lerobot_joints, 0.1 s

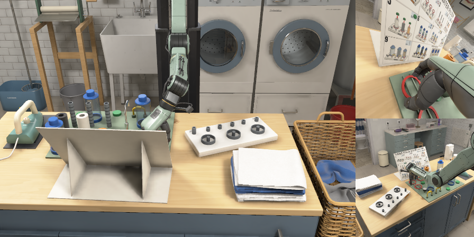R joints 4 30 58 -32 -68 63, 731 -135 888, 0 0 -100, 50 -87 0, 69, tips 20 11 149, 30 99 150, 8 99 150, -13 50 69. Torso joints 790. Camera 1926 -94 1725, -86 3 -51, 5 100 -2
{"j1.pos": 3.9, "j2.pos": 29.7, "j3.pos": 57.8, "j4.pos": -32.5, "j5.pos": -68.3, "j6.pos": 63.4, "grip.pos": 60, "thumb_x.pos": 19.7, "thumb_y.pos": 11.1, "thumb_z.pos": 148.8, "index_x.pos": 30.4, "index_y.pos": 98.9, "index_z.pos": 150.1, "middle_x.pos": 8.0, "middle_y.pos": 98.8, "middle_z.pos": 149.7, "ring_x.pos": -13.5, "ring_y.pos": 49.8, "ring_z.pos": 68.8, "t1.pos": 789.6}

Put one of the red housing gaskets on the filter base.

{"j1.pos": 3.8, "j2.pos": 29.4, "j3.pos": 61.0, "j4.pos": -32.0, "j5.pos": -70.7, "j6.pos": 61.9, "grip.pos": 47, "thumb_x.pos": 19.6, "thumb_y.pos": 20.8, "thumb_z.pos": 148.1, "index_x.pos": 29.8, "index_y.pos": 93.3, "index_z.pos": 150.0, "middle_x.pos": 8.1, "middle_y.pos": 94.1, "middle_z.pos": 149.0, "ring_x.pos": -13.5, "ring_y.pos": 51.0, "ring_z.pos": 67.7, "t1.pos": 789.7}
